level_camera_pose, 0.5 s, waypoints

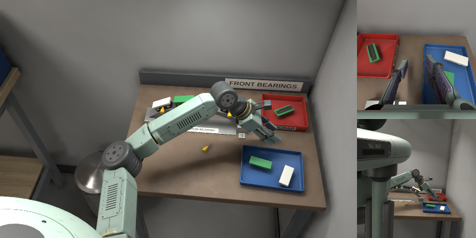R 282 908 680, 70 71 -6, -10 1 -100, 41. Camera 1837, -3 77 64, 100 4 0
R571727420570571494490501400041

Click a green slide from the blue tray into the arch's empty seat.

R559730400566570475464500407041
